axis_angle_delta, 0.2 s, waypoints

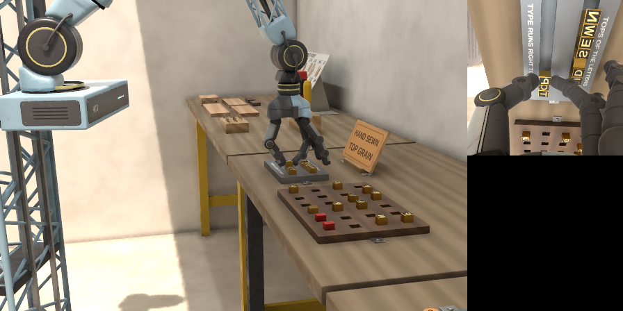R 628 158 38, 0 0 -100, 96 28 0, 15, tips 0 -21 175, 30 97 176, 0 17 178, -30 95 176. Camera 630 -1322 402, -10 97 -23, 99 9 -3

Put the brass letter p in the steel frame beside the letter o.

position: 0.0 -0.2 -0.6; rotation: -0.37 0.06 -0.93 0.5; gripper: 0.1; thumb: 0.0 0.6 -0.2; index: 0.0 0.0 0.0; middle: 0.0 -1.0 -0.4; ring: 0.0 0.1 -0.1
